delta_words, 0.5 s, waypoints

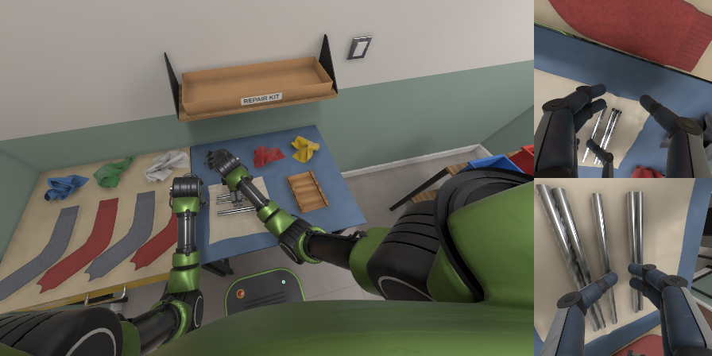R -130 792 369, 9 92 -39, 17 -40 -90, 14, tips 0 -16 145, 12 15 146, -12 16 147. L -291 762 374, -1 100 6, -43 -6 90, 46, tips 0 32 146, 12 -31 147, -12 -31 146. Base. Camera 1604, 0 85 53, 100 0 0

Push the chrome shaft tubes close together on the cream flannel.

R right 1 down 4 tipaway 0 open 14t500486504i500500500m500500500 L right 0 close 1t500500500i500500500m500500500 B500500500
